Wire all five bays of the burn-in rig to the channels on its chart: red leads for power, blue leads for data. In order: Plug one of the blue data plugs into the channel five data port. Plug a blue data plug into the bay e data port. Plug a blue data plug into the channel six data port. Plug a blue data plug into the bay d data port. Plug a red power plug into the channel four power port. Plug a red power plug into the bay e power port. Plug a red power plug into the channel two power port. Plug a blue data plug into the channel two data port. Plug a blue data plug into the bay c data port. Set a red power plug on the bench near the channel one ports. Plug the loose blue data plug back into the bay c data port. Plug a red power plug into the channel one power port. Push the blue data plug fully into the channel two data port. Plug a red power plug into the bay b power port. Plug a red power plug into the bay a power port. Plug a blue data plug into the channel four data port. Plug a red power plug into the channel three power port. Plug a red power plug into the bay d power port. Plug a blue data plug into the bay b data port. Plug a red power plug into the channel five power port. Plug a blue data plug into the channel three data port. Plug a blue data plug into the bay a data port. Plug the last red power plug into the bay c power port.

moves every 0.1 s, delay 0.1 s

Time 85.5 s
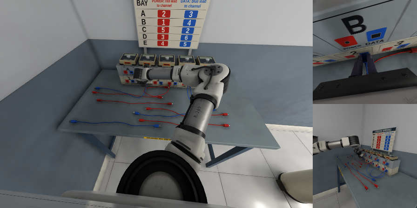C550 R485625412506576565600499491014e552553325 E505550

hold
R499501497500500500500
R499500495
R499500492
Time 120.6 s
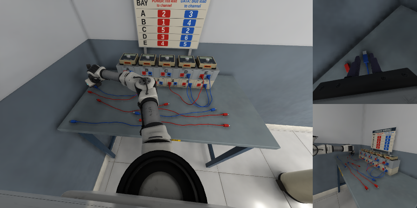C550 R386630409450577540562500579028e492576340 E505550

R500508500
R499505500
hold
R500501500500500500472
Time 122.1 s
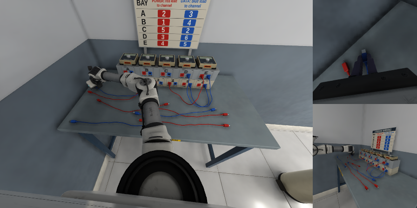C550 R387631409450577540563500578014e493577340 E505550

R533479495500506500500
R543483495500508500500
R549487495500510500500
R552490495500510500500e545481495
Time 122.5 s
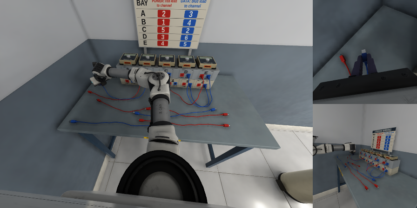C550 R402623407454576546570500571014e507570341 E505550

R553492496499510500500
R553493496499511500500
R553493496499511500500
R553493495500511499500
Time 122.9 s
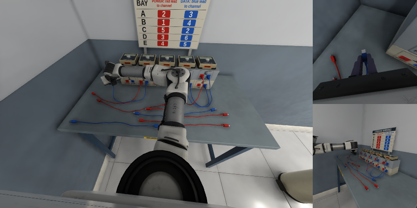C550 R423619405462576552581500559014e525563338 E505550

R553493496500510499500
R553493496500510500500
R553493496499511500500
R552493496499511500500
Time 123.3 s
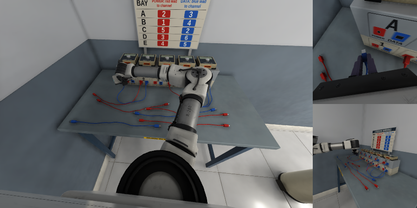C550 R446616403470576557588500547014e542559332 E505550

R552492496500510500500e533489478
R553493496500510500500e530487477
R553493496500511500500e529489476
R553493496499511500500
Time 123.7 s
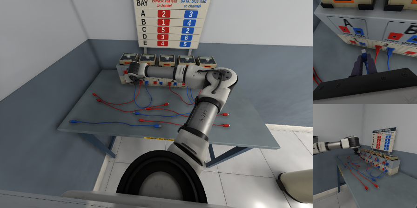C550 R468613401479576561595500533014e556555323 E505550

R553492496500511499500
R553492496500511499500
R552492496500511500500
R552493496500510500500
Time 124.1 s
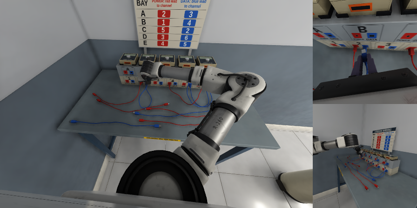C550 R490610399489577563599500517014e568552312 E505550

R553493496500510500500
R553493497499511500500e518492472
R552493499499511500500e514491475
R545494502500509500500
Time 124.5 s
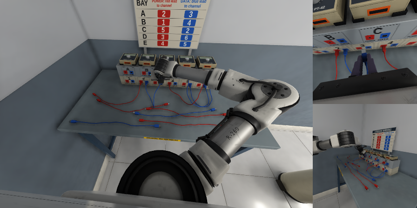C550 R512607398499577564600500502014e577550300 E505550

R535497505500508500500
R522499507500505499500
R511501508500503499500
R504501505
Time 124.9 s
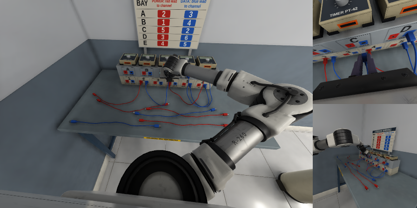C550 R525606400505577564600500493014e580549294 E505550

hold
R500500501
hold
hold
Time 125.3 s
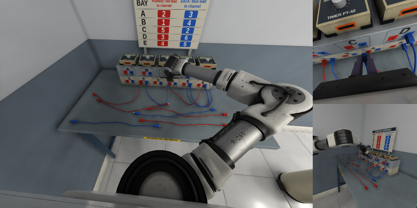C550 R525606401506577564600500492014e579549295 E505550

hold
R500500505
R500500510
R500500512
R501499511
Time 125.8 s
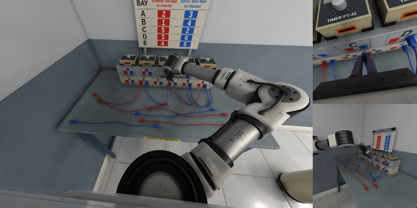C550 R525606404505577564600500492014e579550296 E505550

R501499510
R501500510
R501501511
R501501511
